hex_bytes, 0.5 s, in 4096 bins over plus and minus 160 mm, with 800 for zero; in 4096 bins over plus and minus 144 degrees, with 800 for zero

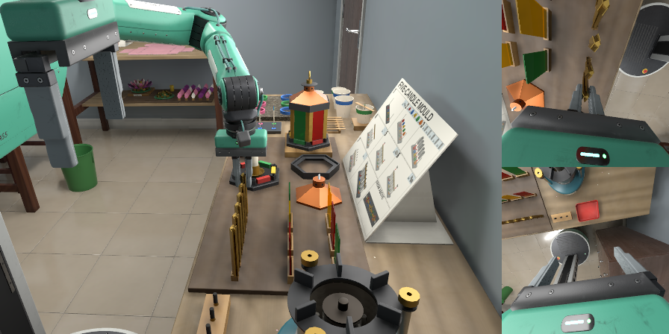R -164 142 375, 0 100 0, -7 0 -100, 110. L -33 452 817, 0 100 -1, -100 0 9, 13. Base. Camera 575, -2 45 89, 100 3 0

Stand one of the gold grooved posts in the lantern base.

80080080080080080000070A7C85CF8007FD70FFF3800800800
